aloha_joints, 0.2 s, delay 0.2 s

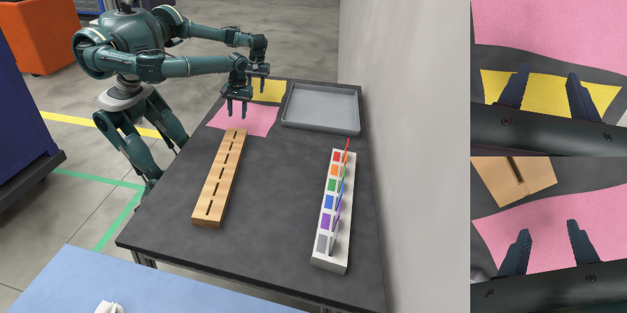R joints 94 11 -100 69 -82 83 -39, 534 -29 71, -1 0 -100, -99 -11 1, 45. L joints 73 38 -66 89 75 -103 -36, 512 205 77, 0 1 -100, -99 -12 0, 46. Torso joints 318. Base. Camera 983 -933 654, -36 70 -62, 89 45 0
[1.266, 0.658, -1.150, 1.555, 1.312, -1.796, -0.636, 0.42, 1.648, 0.189, -1.748, 1.202, -1.436, 1.455, -0.686, 0.41, 0.318, 0.000, 0.000, 0.000]

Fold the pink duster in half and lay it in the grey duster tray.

[1.169, 0.634, -1.187, 1.590, 1.237, -1.710, -0.544, 0.42, 1.570, 0.186, -1.785, 1.202, -1.489, 1.378, -0.717, 0.41, 0.318, 0.000, 0.000, 0.000]
